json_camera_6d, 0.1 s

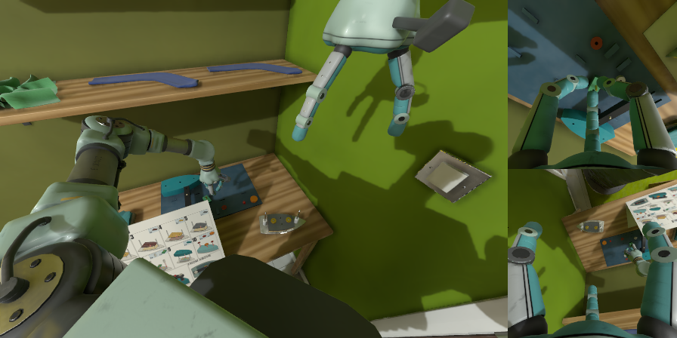R 131 -85 268, 0 72 70, -91 -30 30, 142, tips 0 -82 147, 71 41 147, -71 41 147. L -187 100 801, 0 72 70, 9 69 -72, 15, tips 0 16 146, 14 -7 147, -14 -8 147. Base. Camera 746, 0 -72 -70
{"right": {"position": [0.131, -0.085, 0.268], "rotation": [-0.423, 0.632, -0.649, -0.906, -0.296, 0.303], "gripper": 0.142, "thumb": [0.000, -0.082, 0.147], "index": [0.071, 0.041, 0.147], "middle": [-0.071, 0.041, 0.147]}, "left": {"position": [-0.187, 0.100, 0.801], "rotation": [0.996, -0.064, 0.060, 0.088, 0.692, -0.716], "gripper": 0.015, "thumb": [0.000, 0.016, 0.146], "index": [0.014, -0.007, 0.147], "middle": [-0.014, -0.008, 0.147]}, "base": [0.000, 0.000, 0.000]}

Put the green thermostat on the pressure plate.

{"right": {"position": [0.131, -0.084, 0.268], "rotation": [-0.423, 0.633, -0.649, -0.906, -0.296, 0.302], "gripper": 0.142, "thumb": [0.000, -0.082, 0.147], "index": [0.071, 0.041, 0.147], "middle": [-0.071, 0.041, 0.147]}, "left": {"position": [-0.241, 0.106, 0.827], "rotation": [0.986, -0.114, 0.121, 0.166, 0.691, -0.703], "gripper": 0.016, "thumb": [0.000, 0.016, 0.146], "index": [0.014, -0.008, 0.147], "middle": [-0.014, -0.008, 0.147]}, "base": [0.000, 0.000, 0.000]}
